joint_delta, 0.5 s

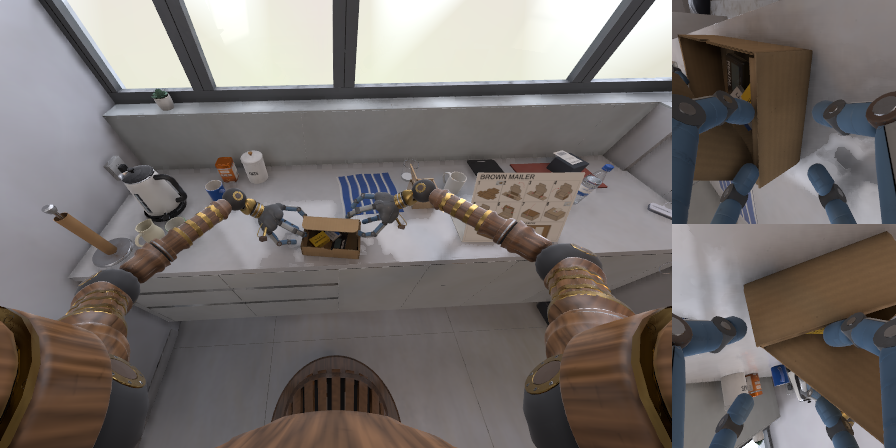R joints 53 63 -98 88 109 -52 -93, 709 -94 101, 6 77 -63, -39 60 70, 106, tips 0 -61 179, 59 5 178, -1 65 179, -61 0 179. L joints 59 56 -94 84 103 -65 -30, 682 158 56, -1 -74 -67, -70 48 -53, 82, tips 0 50 178, 51 -1 179, 1 -51 179, -50 0 179. Torso joints 391. Base. Head 0 52. Camera 110 -1 829, 62 0 -79, 0 -100 0

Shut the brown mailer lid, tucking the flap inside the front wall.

R496500498499490499486484t500500500i505492501m508492500r500500500 L500505498503493500511485t500499500i493506499m491507498r500500500 T499 B500500500
